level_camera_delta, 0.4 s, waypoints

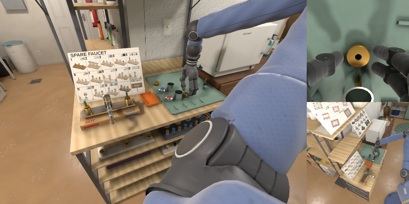R 213 476 736, 0 100 0, 37 0 -93, 46, tips 0 -35 177, 15 33 178, -15 34 178. Base. Head -56 37. Camera 520, 0 61 79, 100 0 0

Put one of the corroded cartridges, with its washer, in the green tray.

R500483500500500500501t500500500i500500500m500500500
